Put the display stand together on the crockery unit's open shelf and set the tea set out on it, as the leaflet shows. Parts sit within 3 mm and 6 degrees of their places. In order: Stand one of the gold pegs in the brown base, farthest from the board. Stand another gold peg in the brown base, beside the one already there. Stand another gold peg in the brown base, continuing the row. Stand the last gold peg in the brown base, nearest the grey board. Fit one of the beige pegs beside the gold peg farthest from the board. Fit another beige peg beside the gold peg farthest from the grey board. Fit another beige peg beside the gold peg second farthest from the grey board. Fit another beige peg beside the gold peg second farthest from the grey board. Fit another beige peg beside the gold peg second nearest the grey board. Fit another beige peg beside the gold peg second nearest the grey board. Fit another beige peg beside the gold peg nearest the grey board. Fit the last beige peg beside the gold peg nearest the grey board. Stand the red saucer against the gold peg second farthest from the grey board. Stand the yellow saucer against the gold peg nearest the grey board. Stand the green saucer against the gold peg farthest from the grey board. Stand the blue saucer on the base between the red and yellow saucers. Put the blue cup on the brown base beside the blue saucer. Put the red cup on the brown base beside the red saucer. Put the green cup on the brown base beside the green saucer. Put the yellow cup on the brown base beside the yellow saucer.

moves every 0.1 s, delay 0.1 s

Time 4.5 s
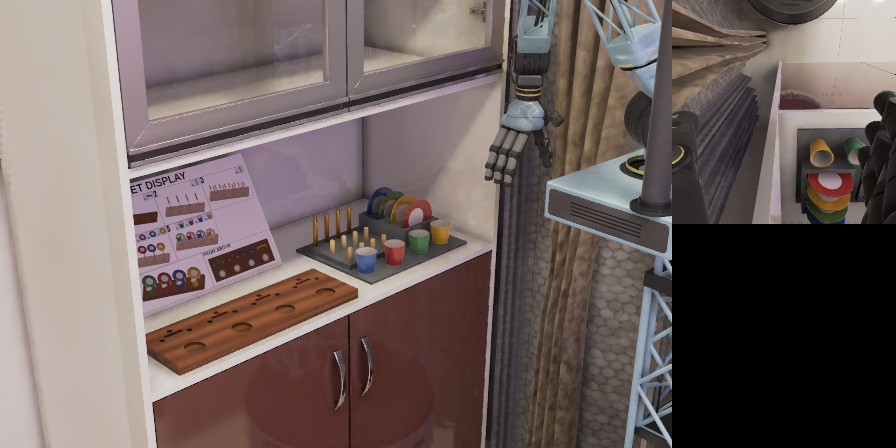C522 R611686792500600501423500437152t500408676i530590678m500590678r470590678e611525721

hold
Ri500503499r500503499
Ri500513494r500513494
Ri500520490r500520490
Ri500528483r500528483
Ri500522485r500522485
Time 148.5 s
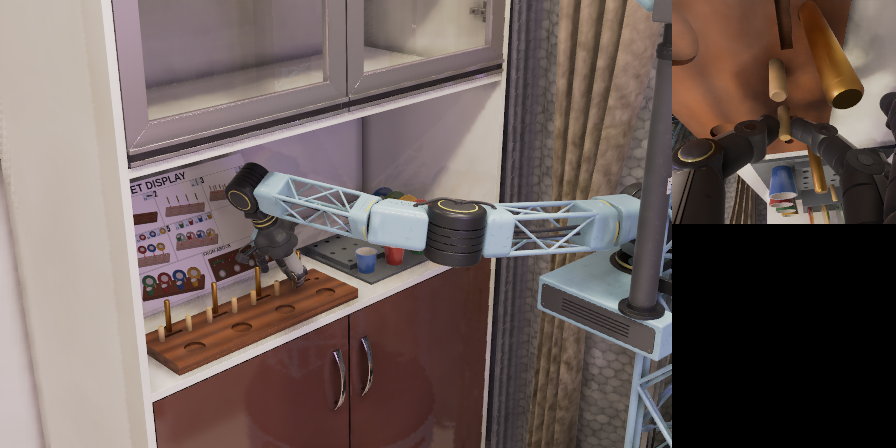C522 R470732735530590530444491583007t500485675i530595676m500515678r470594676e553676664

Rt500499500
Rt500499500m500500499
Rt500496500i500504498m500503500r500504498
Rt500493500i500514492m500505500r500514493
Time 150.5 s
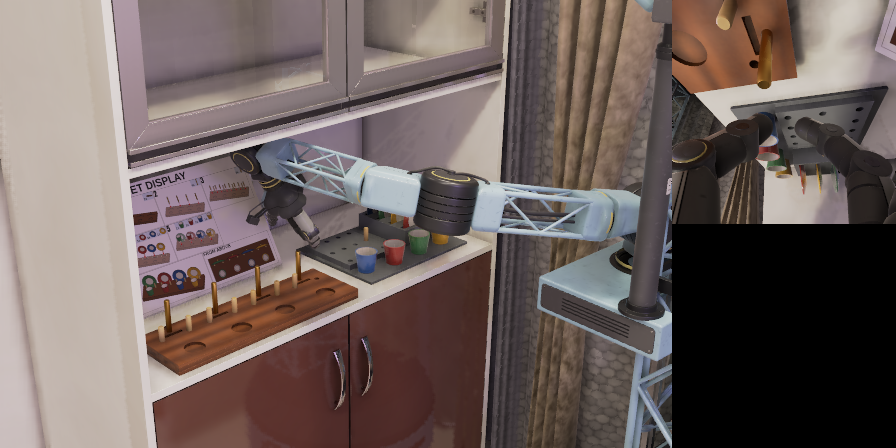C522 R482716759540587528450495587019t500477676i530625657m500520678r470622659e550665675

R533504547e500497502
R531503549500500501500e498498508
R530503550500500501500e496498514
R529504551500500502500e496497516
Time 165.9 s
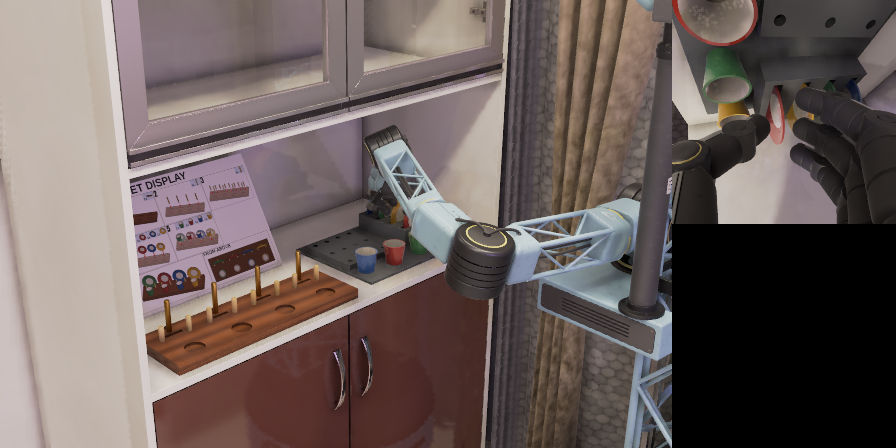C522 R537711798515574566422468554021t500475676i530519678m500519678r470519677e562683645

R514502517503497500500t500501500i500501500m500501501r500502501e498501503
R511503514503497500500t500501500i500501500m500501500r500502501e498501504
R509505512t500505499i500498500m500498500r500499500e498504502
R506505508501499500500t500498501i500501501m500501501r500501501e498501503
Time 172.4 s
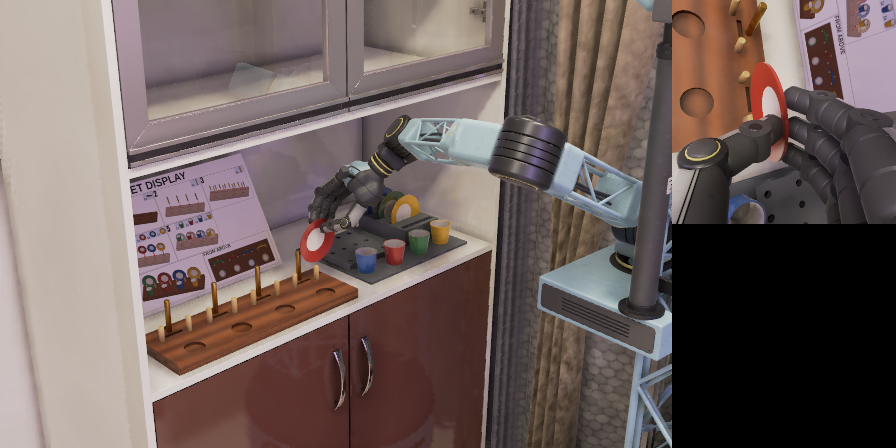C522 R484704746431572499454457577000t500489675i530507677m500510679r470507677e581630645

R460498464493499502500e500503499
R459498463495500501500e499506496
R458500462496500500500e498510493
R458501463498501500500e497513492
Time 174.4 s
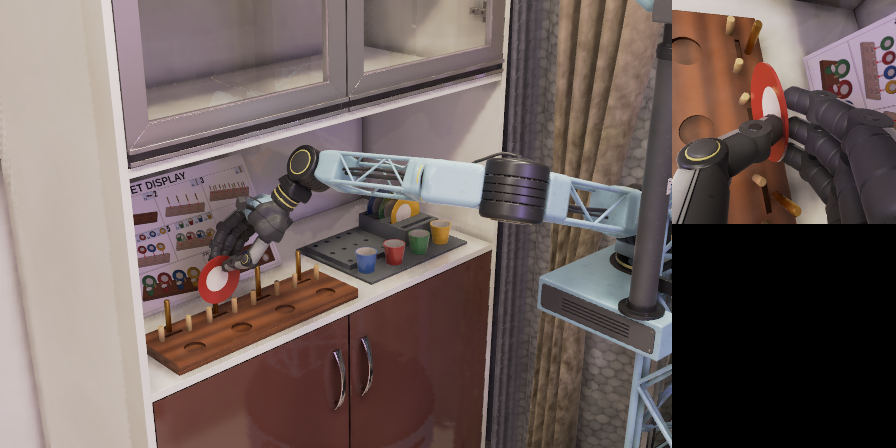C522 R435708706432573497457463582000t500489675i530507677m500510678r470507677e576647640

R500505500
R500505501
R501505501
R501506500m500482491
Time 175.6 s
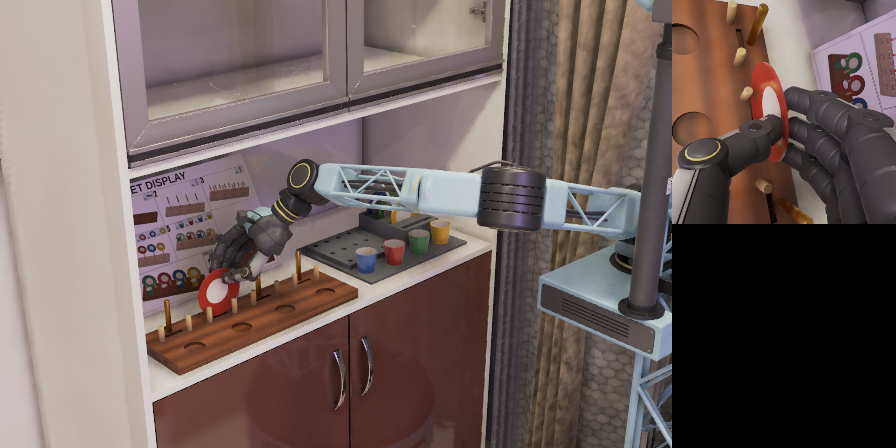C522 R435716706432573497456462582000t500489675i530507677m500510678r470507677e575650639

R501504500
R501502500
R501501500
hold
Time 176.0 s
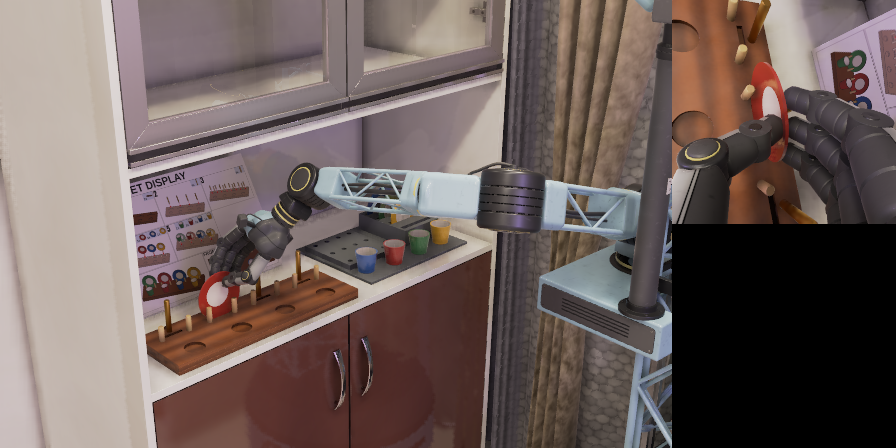C522 R435717706431573497456462582000t500489675i530507677m500510678r470507677e574651639

hold
Rt500515493i500495498m500487494r500495498
Rt500504498i500499499m500496498r500499499
Rt500499500i500501500m500501500r500501500
hold
Rt500499500r500501500
Rt500499500i500501500m500500499
Rt500497500i500503500m500503500r500503500
Rt500492500i500509500m500508500r500508500
Rt500489500i500511501m500510500r500510501
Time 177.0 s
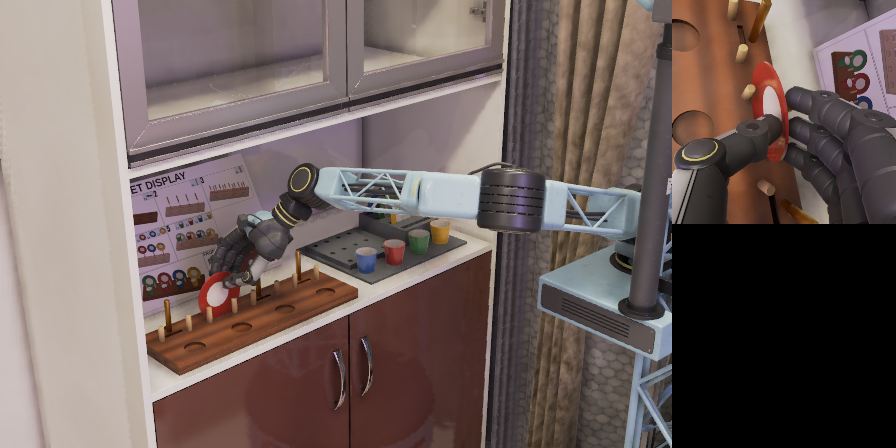C522 R435717705432573497456462582004t500486676i530511677m500513678r470510677e575651639

Rt500493500m500507500r500509501
Rm500503500
hold
R501498500
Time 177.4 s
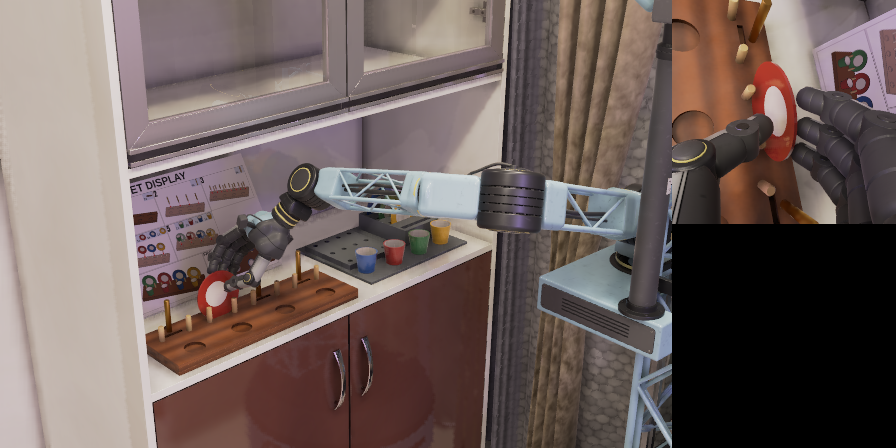C522 R435717706432573497456462582020t500478676i530520678m500521678r470520678e574651639

R505494500
R509490501
R512487501e507493495
R512488502
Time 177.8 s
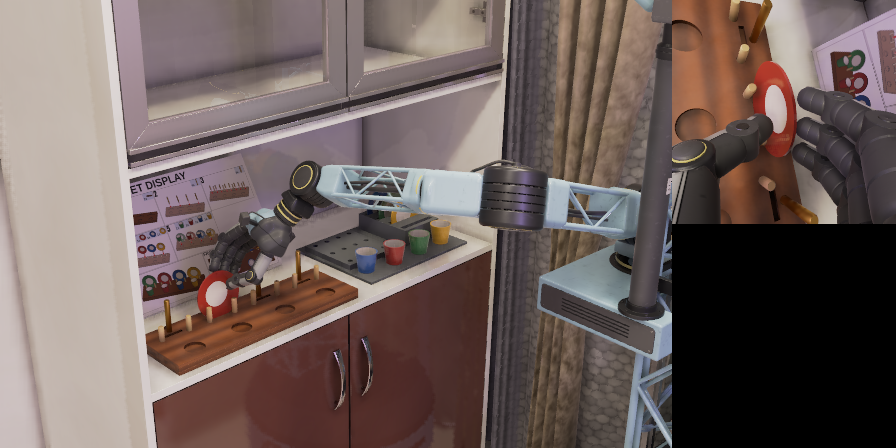C522 R438715706431573497456462582020t500478676i530520678m500521678r470520678e577648637

R513490507501500499500
R516492515
R521493526502499499500e502490504
R526495536503498498500e499493506
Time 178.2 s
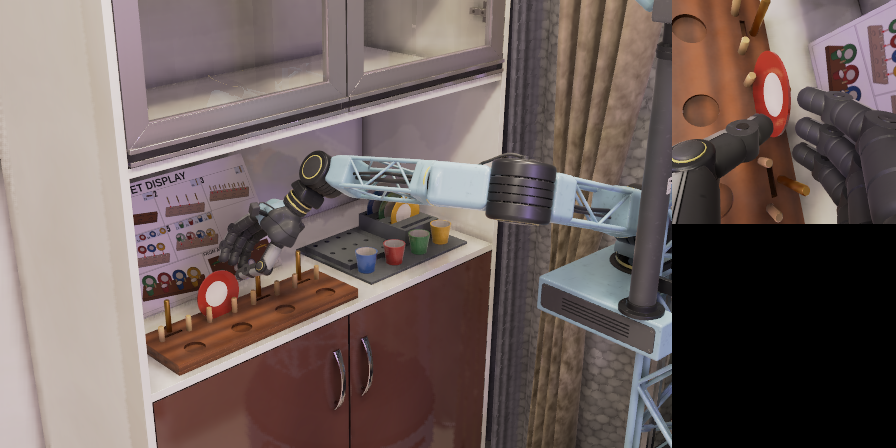C522 R444711710432573498456462581020t500478676i530520678m500521678r470520678e579644637

R529497543504498497500e496493509
R530498546505499497500e495492511
R531499547505499497500e494493512
R531500546505499497500e494495511
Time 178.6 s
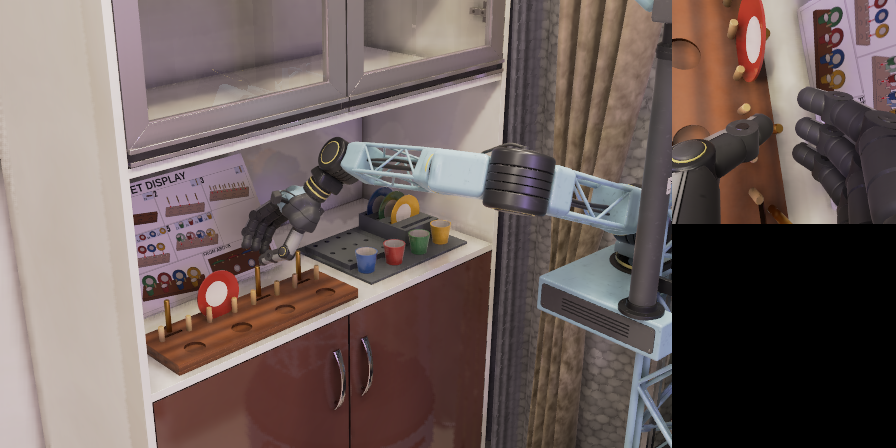C522 R458709730435576501452457577020t500478676i530520678m500521678r470520678e577641642

R532501545506499496500e493496511
R533502545507499495500e493498511
R533503543508499495500e493501509
R534505540509500494500e494504506
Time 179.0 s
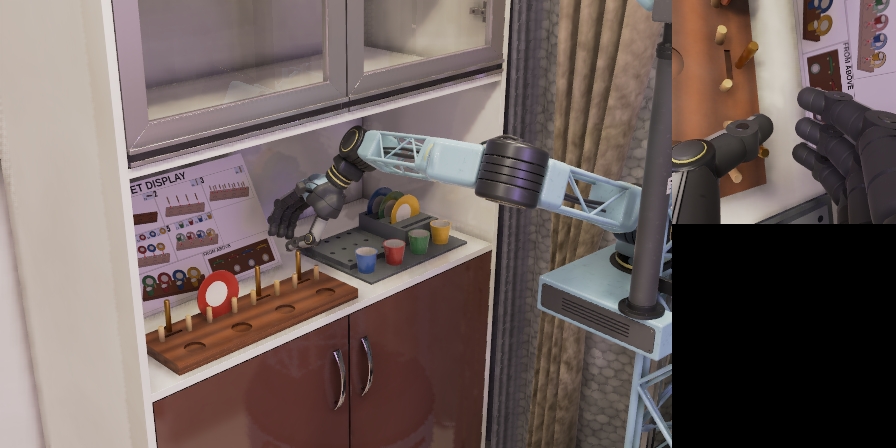C522 R470710747438578507449454573020t500478676i530520678m500521678r470520678e574640646

R536506539510501493500e495508501
R538507538511502492500e495512498
R539509536513502491500e496517493
R540508534514503489500e496520492
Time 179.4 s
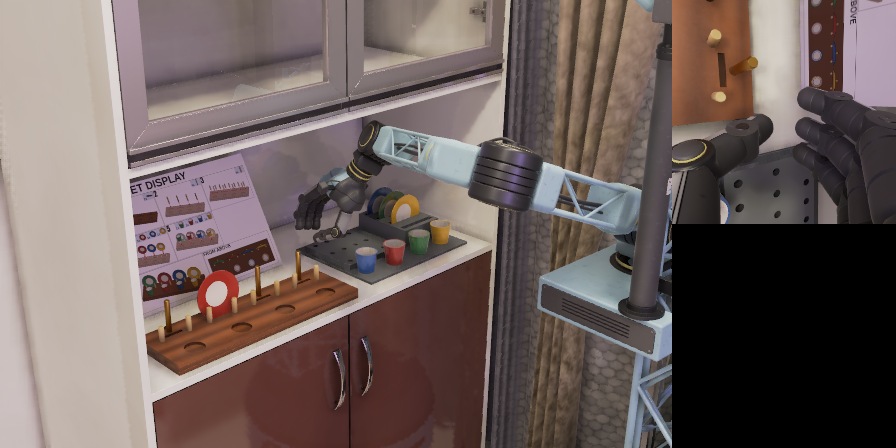C522 R486713764446582519445449566020t500478676i530520678m500521678r470520678e572644646

R541506533514503488500e496522492
R541502534514503488500e494522496
R540499536513502487500e492521499
R539497537512502487500e490520503
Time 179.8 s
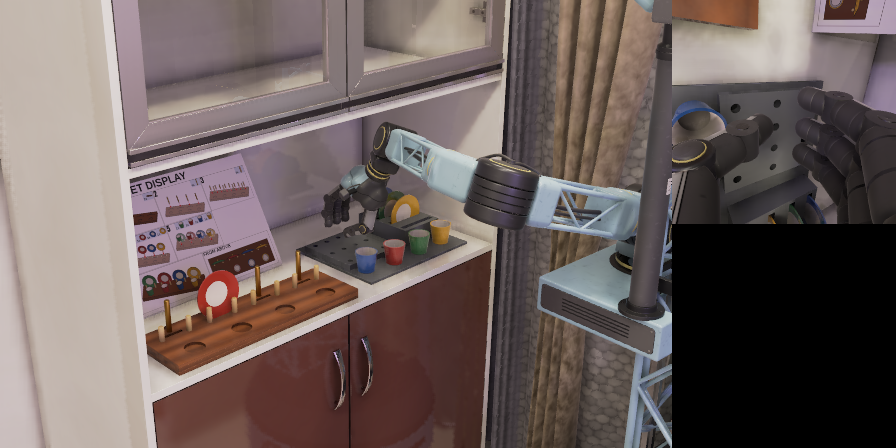C522 R504715778461584537438446557020t500478676i530520678m500521678r470520678e570652644

R537495538512503486500e488521506
R536494538512503485500e486524509
R532494536511503484500e485527510
R528497533511504484500e485531511
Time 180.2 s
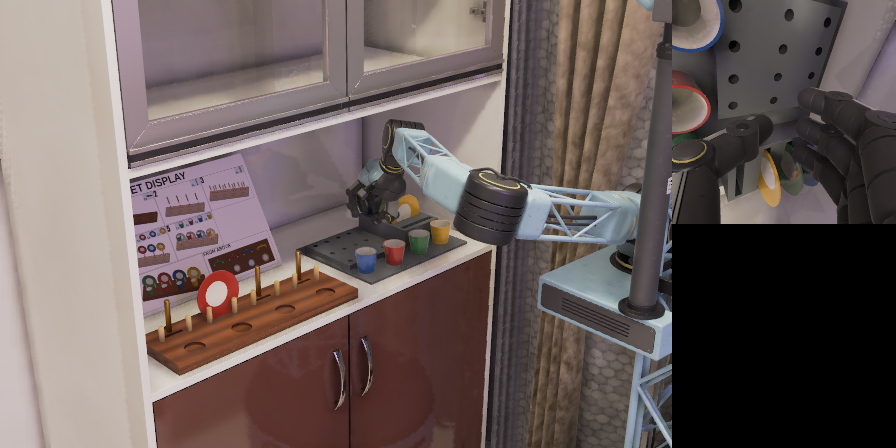C522 R520713795479583552429451551020t500478676i530520678m500521678r470520678e564661648

R523497530511504484500e485535511
R520499527510504484500e486537510
R516501524509504485500e488536509
R513503520508504488500e490534509
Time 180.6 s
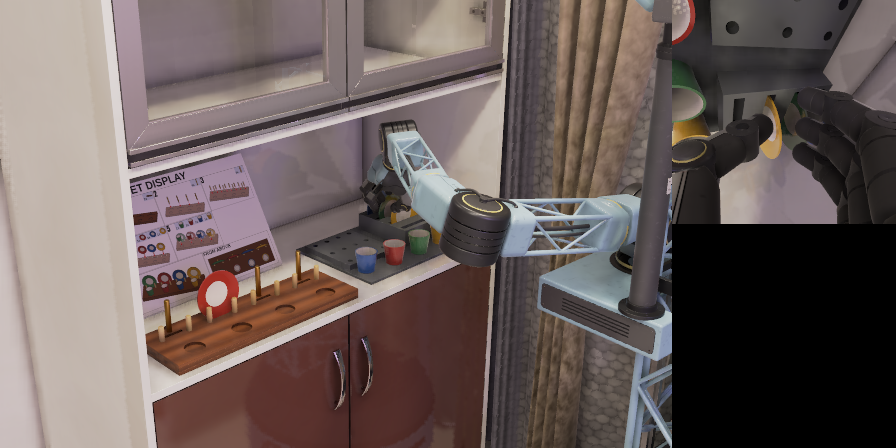C522 R531712808503576564421462548020t500478676i530520678m500521678r470520678e559674653

R509505516506503491500
R506506512504502494500
R503504507
hold
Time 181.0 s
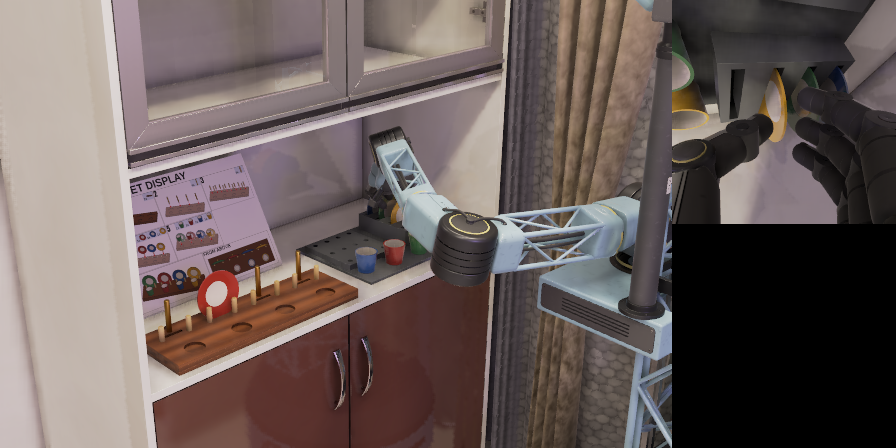C522 R534714813512572569419467549020t500478676i530520678m500521678r470520678e556682656

hold
hold
R501504505
R502509510
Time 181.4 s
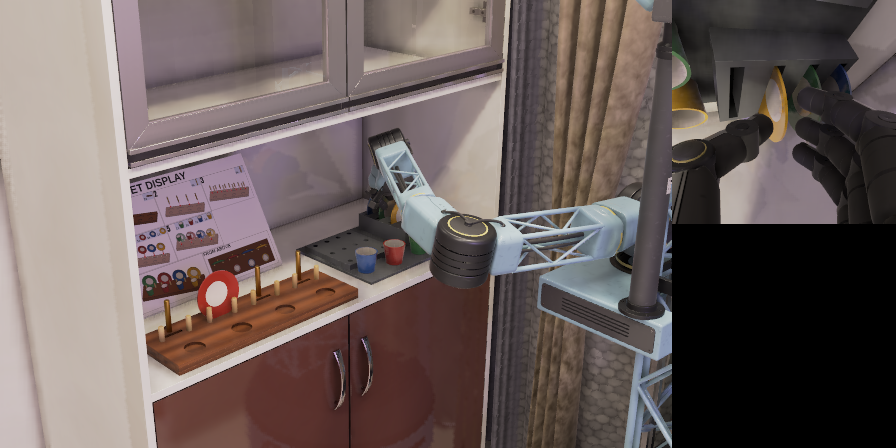C522 R534715814512572569419467549020t500478676i530520678m500521678r470520678e556682656

R503512512
R502512510t500502500i500498500m500497500r500498500
R502509508t500503499i500498499m500498499r500498499e497507505
R501507507t500501500i500498500m500498500r500498500
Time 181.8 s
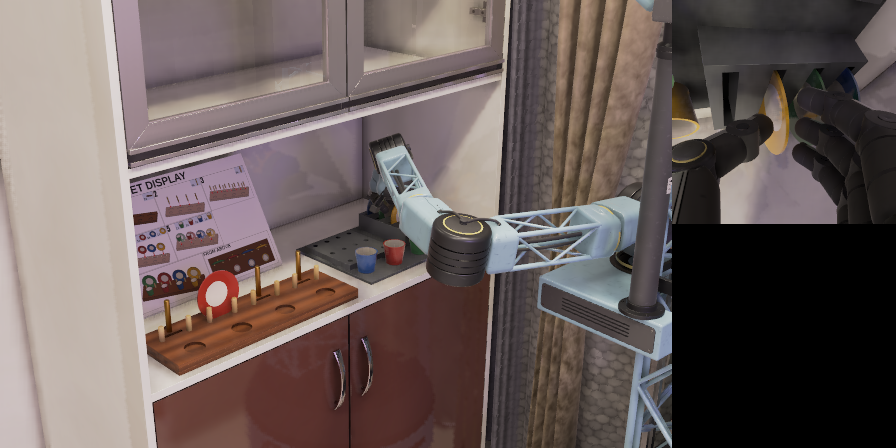C522 R535720819512572569419467549017t500479676i530519678m500519678r470519678e554684659

R501503504t500501500
hold
hold
Rt500501500i500498500m500498500r500498500
Rt500504500i500494500m500494500r500494500
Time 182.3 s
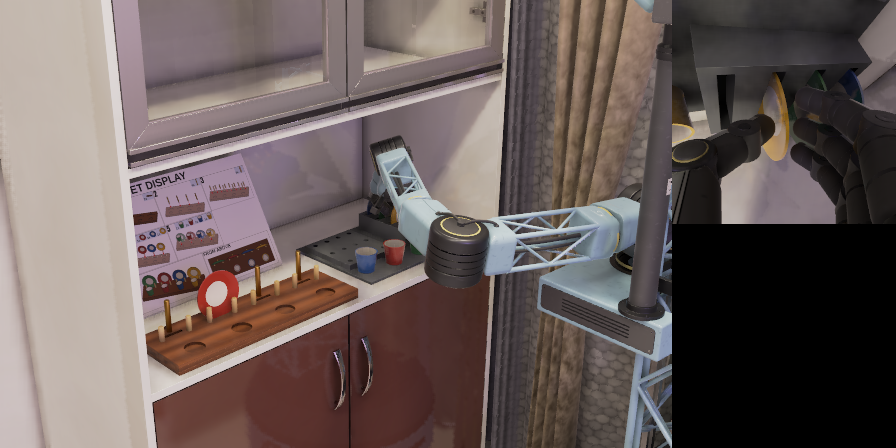C522 R535720820512572569419467549015t500480676i530518678m500519678r470518678e554685660

Rt500504500
Rt500504501i500494500m500494500r500494500
Rt500504501i500494500m500494500r500494500
Rt500505500i500494500m500494500r500494500
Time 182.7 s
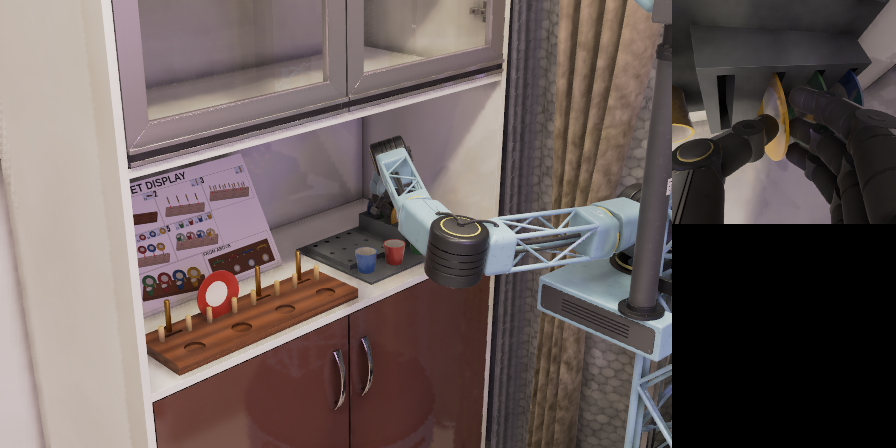C522 R535720820512572569419467549004t500484676i530511678m500512679r470511679e554685660

Rt500506500m500495500
Rt500502499i500499499m500498499r500499499
Rt500509496i500496498m500494497r500496498
Rt500516492i500492496m500490495r500492496
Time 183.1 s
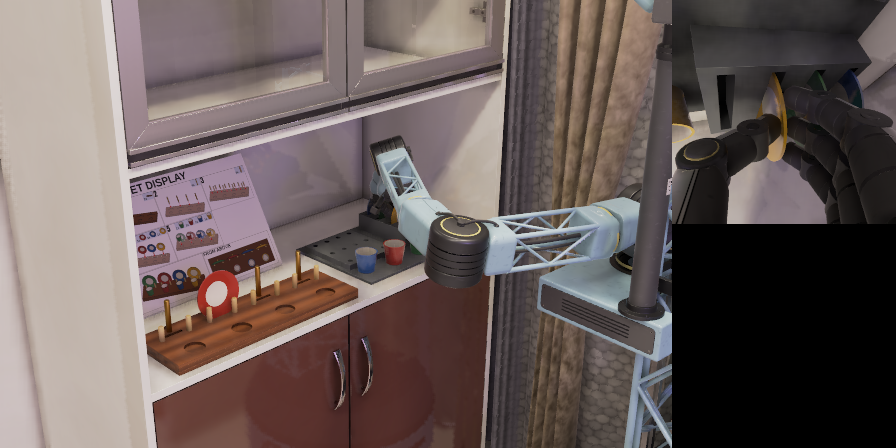C522 R535720820512572569419467549000t500487676i530507678m500510679r470507678e554685660

Rt500521489i500490495m500487494r500489495
hold
Rt500520490i500491496m500487494
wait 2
R500493500
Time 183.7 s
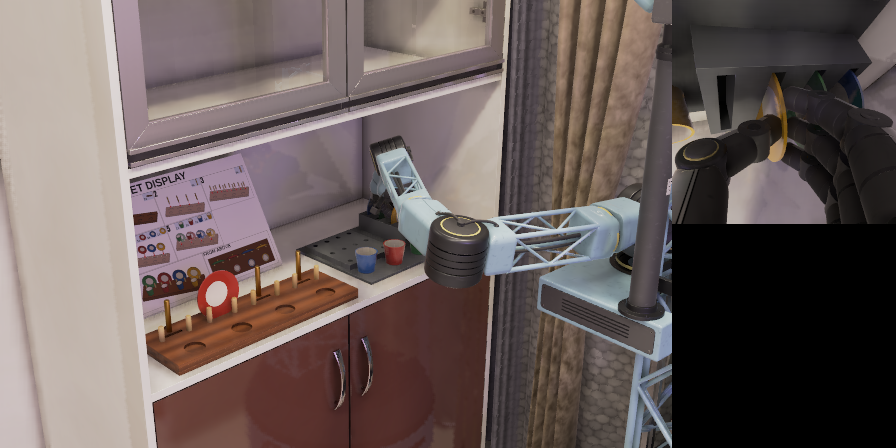C522 R535720820512572569419467549000t500488675i530506677m500509678r470506677e554685660

R500487500
R501483500
R501483500
R500482500e499495503
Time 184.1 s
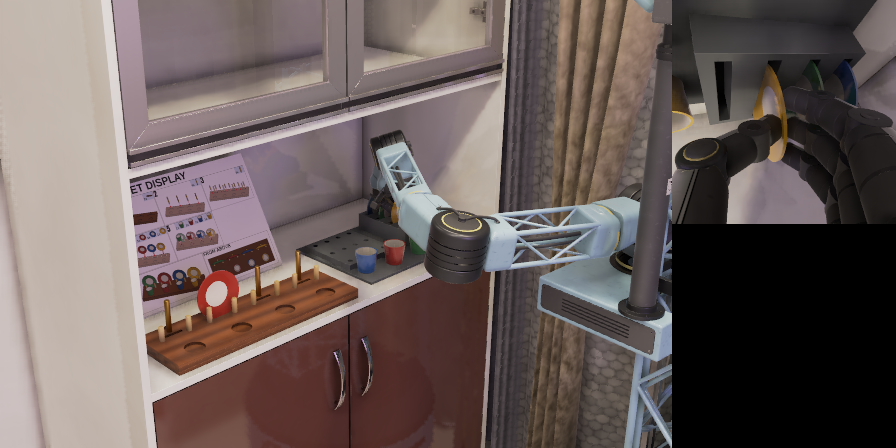C522 R535715820512572569419467549000t500488675i530506677m500509678r470506677e554680660

R499482500e499496503
R498482498
R496482494501500499500
R489483483
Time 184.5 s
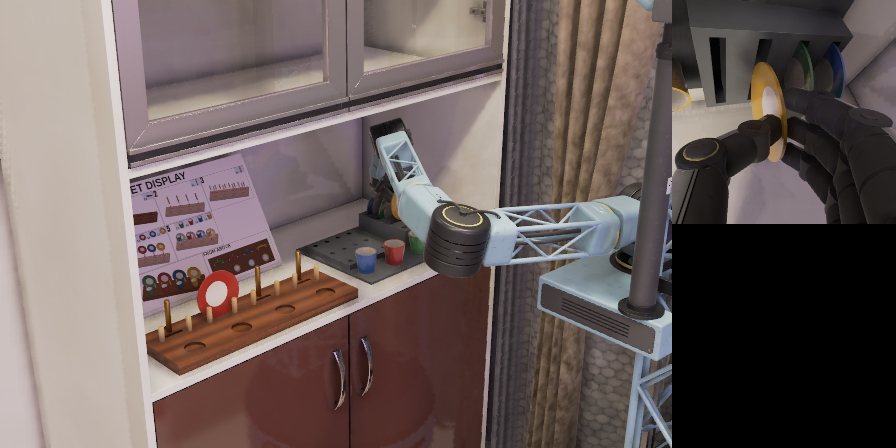C522 R534708819512572569419467549000t500488675i530506677m500509678r470506677e554678660

R481486471502500500500e509507481
R474489462e511515476
R471494458502500500500e512516476
R469500457e513516476
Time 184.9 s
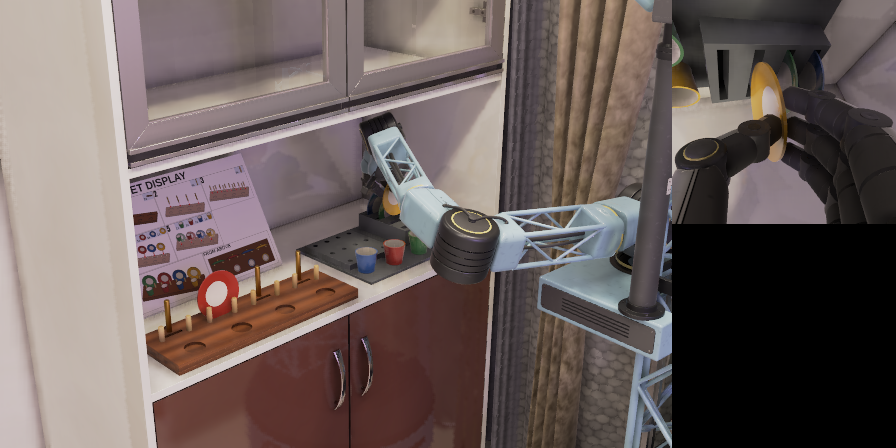C522 R526702806512570571419466548000t500488675i530506677m500509678r470506677e559682651

R468503455501501500500e512516479
R467505454e510515480
R468506454e511512483
R468505453500500500500e510512484
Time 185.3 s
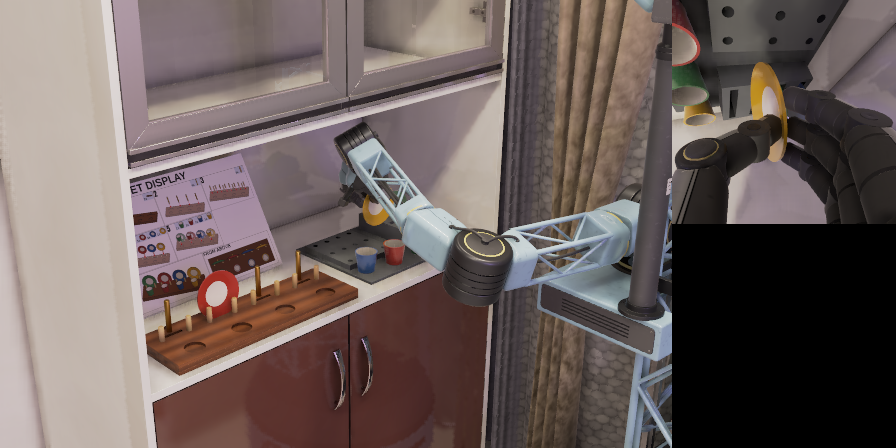C522 R512704787513569572420465548000t500488675i530506677m500509678r470506677e564689643

R469500452e510507485
R470498452e509503487
R469496452e507500490
R468495453e505498493
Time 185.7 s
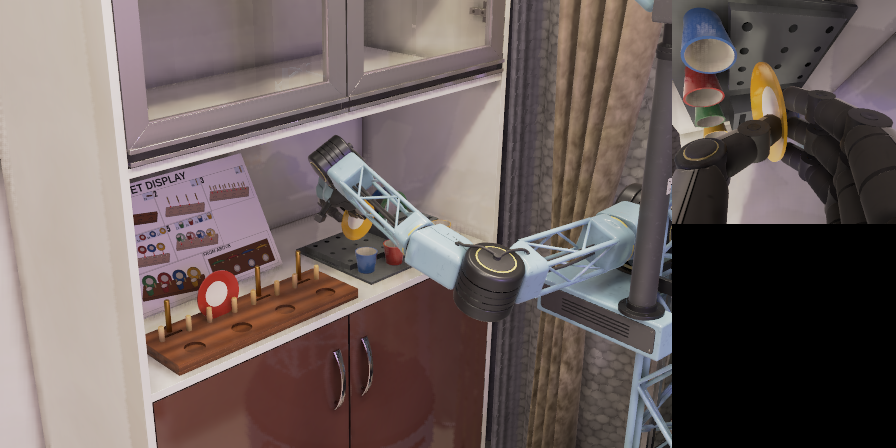C522 R499704766513568572420465548000t500488675i530506677m500509678r470506677e568691637

R467496455e502497497
R464498457e497496502
R462501459498500501500e494496507
R462504465e491495510
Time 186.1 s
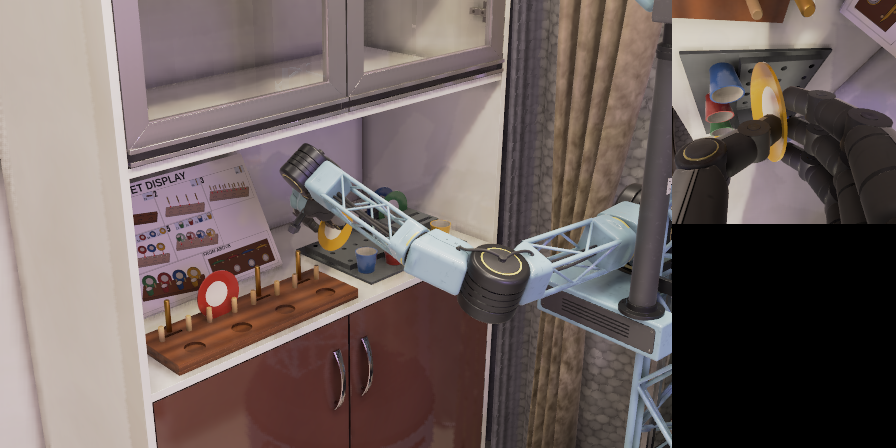C522 R484703747513568572420465548000t500488675i530506677m500509678r470506677e567690638

R465507473498500501500
R473510485
R482510494498499501500
R492507500
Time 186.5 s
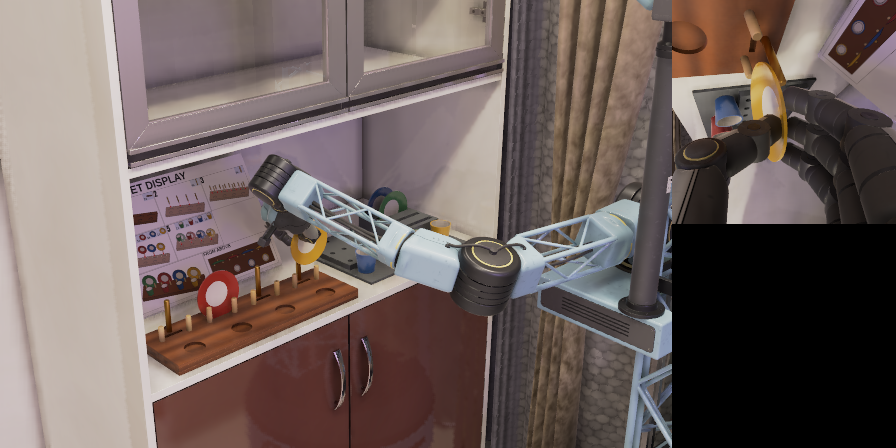C522 R471706737513569571420465549000t500488675i530506677m500509678r470506677e564689642

R498502501
Re499504501
hold
hold
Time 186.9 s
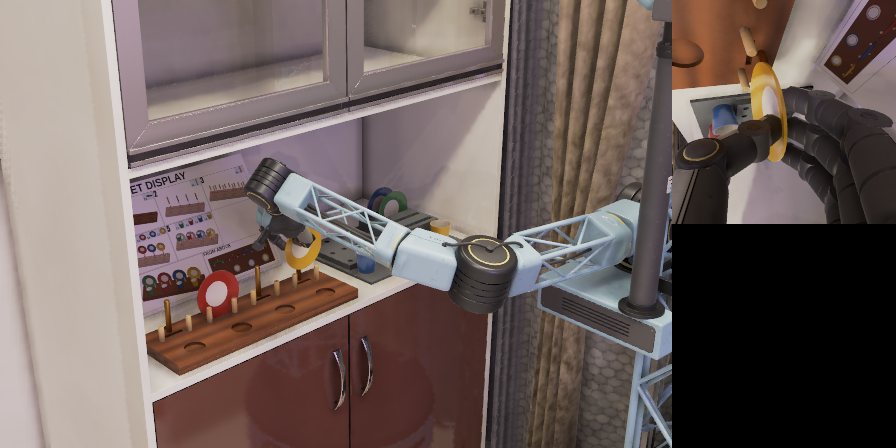C522 R470707737512570570420465549000t500488675i530506677m500509678r470506677e563690643

hold
hold
R500501500
R500503501
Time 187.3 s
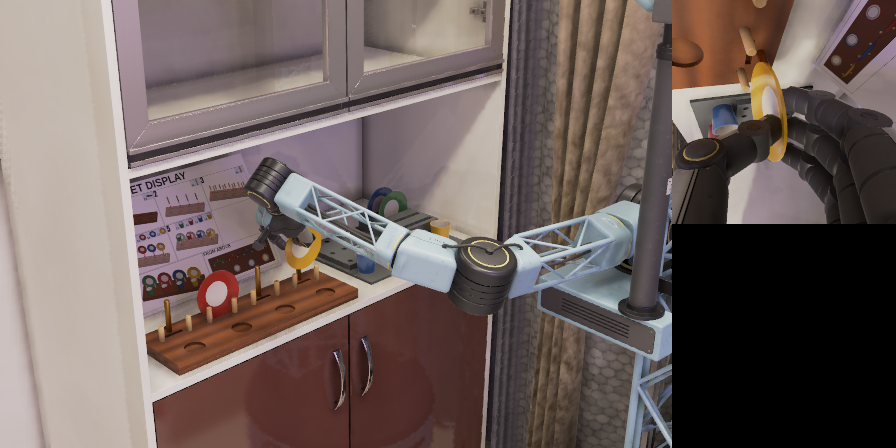C522 R470707737512570570420465549000t500488675i530506677m500509678r470506677e563690643

R500505502501499500500
R500506502
R500505500
R500505500
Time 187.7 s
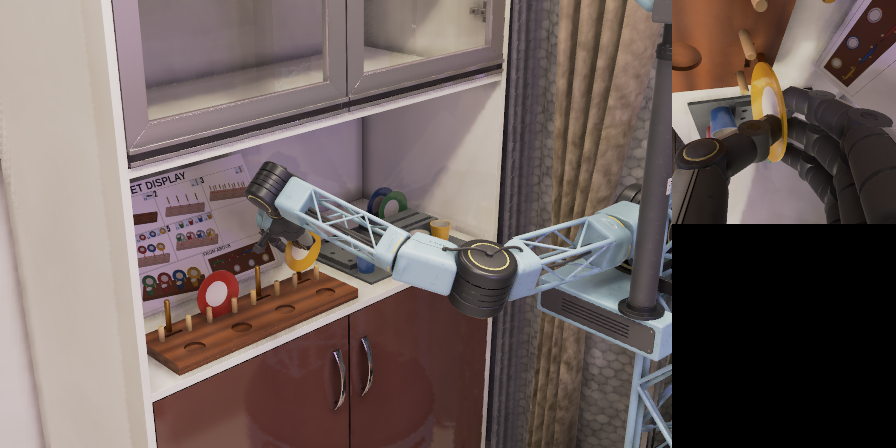C522 R469709737511570571420465548000t500488675i530506677m500509678r470506677e564692642

R500505501
R501505501i500492497m500486494
R501505500
R500506500
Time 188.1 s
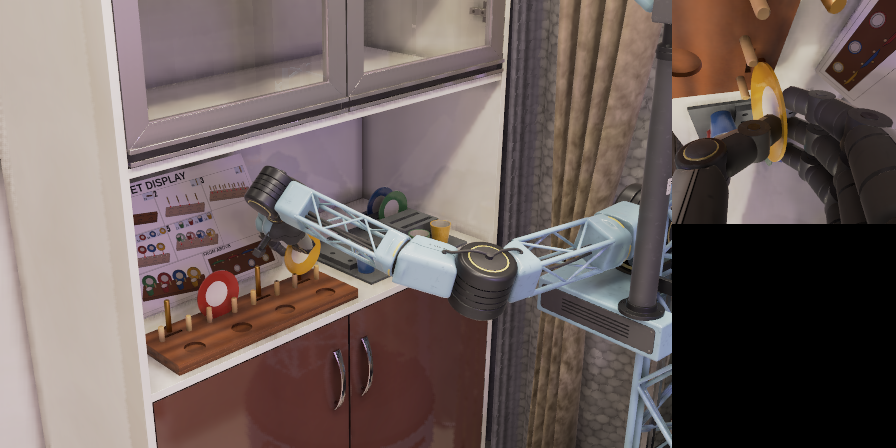C522 R470712738511570571420465548000t500488675i530506677m500509678r470506677e564693642

R500506500
R501505500
R501505500
R500505500
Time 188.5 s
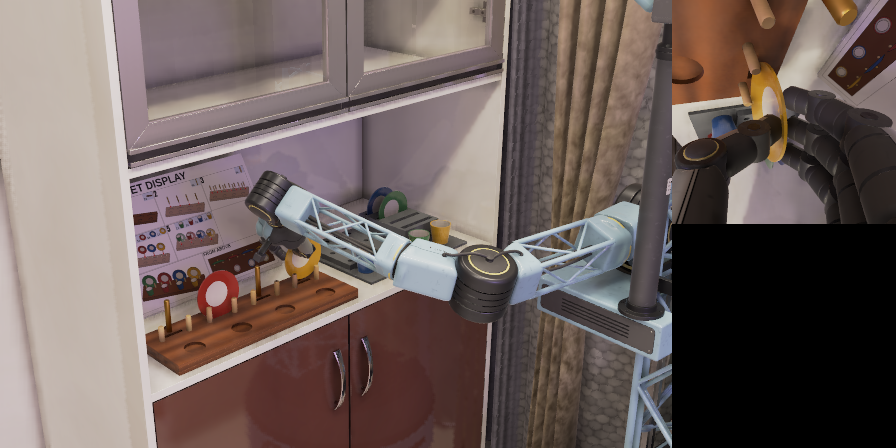C522 R470715737511570571420465548000t500488675i530506677m500509678r470506677e564694642

R500505501
R500505500
R501506500
R501506500
